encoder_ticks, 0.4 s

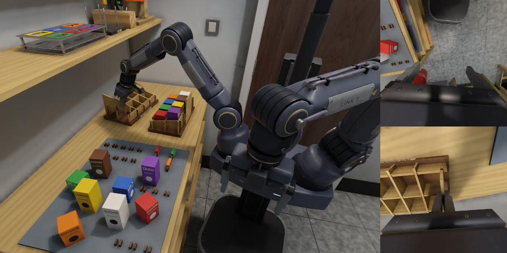R joints 74 21 -24 83 20 40 -20, 59 -758 114, 3 -34 -94, 100 9 0, 5. L joints -41 36 -4 74 -14 83 41, 445 -33 267, 0 0 -100, 0 100 0, 110. Torso joints 498. Base. Camera 777 -37 655, -75 -34 -57, -44 89 5
2887,2282,1774,2988,2274,2499,1821,5,1582,2460,2008,2888,1892,2991,2516,110,498,0,0,2048

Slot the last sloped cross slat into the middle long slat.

2892,2293,1779,2995,2283,2482,1813,0,1582,2460,2008,2888,1892,2991,2516,110,498,0,0,2048
